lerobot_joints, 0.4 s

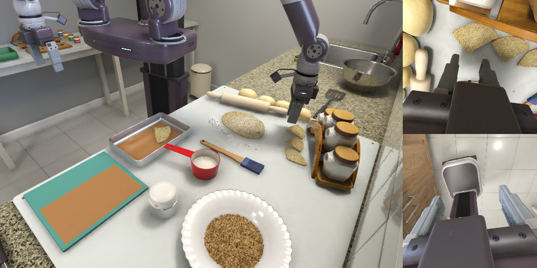R joints -12 9 24 126 0 21 12, 323 -132 153, 0 0 -100, 0 -100 0, 94. L joints 94 54 10 79 0 37 10, 30 666 58, 0 0 -100, 97 23 0, 37. Torso joints 820. Base. Camera 749 699 458, -71 -37 -60, -49 87 4
{"right_j1.pos": -11.9, "right_j2.pos": 8.9, "right_j3.pos": 23.5, "right_j4.pos": 126.3, "right_j5.pos": 0.1, "right_j6.pos": 21.3, "right_j7.pos": 11.8, "right_grip.pos": 100, "left_j1.pos": 93.7, "left_j2.pos": 53.7, "left_j3.pos": 10.0, "left_j4.pos": 79.1, "left_j5.pos": 0.1, "left_j6.pos": 37.3, "left_j7.pos": 9.7, "left_grip.pos": 39, "t1.pos": 820.3, "forward.pos": 0.0, "left.pos": 0.0, "turn_left.pos": 0.0}

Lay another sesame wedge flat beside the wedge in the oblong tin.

{"right_j1.pos": -11.8, "right_j2.pos": 9.0, "right_j3.pos": 23.5, "right_j4.pos": 126.3, "right_j5.pos": 0.1, "right_j6.pos": 21.2, "right_j7.pos": 11.7, "right_grip.pos": 100, "left_j1.pos": 93.9, "left_j2.pos": 58.6, "left_j3.pos": 11.8, "left_j4.pos": 76.9, "left_j5.pos": 0.1, "left_j6.pos": 33.0, "left_j7.pos": 4.8, "left_grip.pos": 39, "t1.pos": 820.5, "forward.pos": 0.0, "left.pos": 0.0, "turn_left.pos": 0.0}
